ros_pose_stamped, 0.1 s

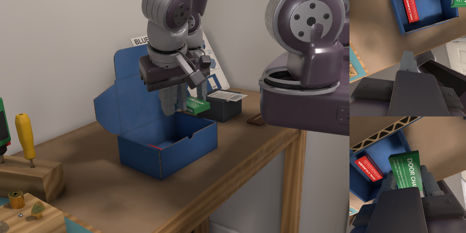R 386 -57 978, -1 -2 -100, -47 -88 2, 55. L 312 201 1057, 24 -34 -91, -65 -75 11, 0. Base. Camera -53 818 1300, 46 -82 -35, -88 -48 -5
right_pose: {position: {x: 0.3856, y: -0.0573, z: 0.9777}, orientation: {x: 0.971, y: -0.241, z: 0.000, w: 0.009}}
right_gripper: {position: 0.0553}
left_pose: {position: {x: 0.3121, y: 0.2012, z: 1.0575}, orientation: {x: 0.920, y: -0.330, z: 0.176, w: 0.121}}
left_gripper: {position: 0.0000}
base: {forward: 0.0000, left: 0.0000, turn_left: 0.000}

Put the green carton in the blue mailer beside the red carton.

right_pose: {position: {x: 0.4026, y: -0.0141, z: 0.9768}, orientation: {x: 0.992, y: -0.129, z: -0.001, w: 0.003}}
right_gripper: {position: 0.0527}
left_pose: {position: {x: 0.3120, y: 0.2012, z: 1.0575}, orientation: {x: 0.920, y: -0.330, z: 0.176, w: 0.122}}
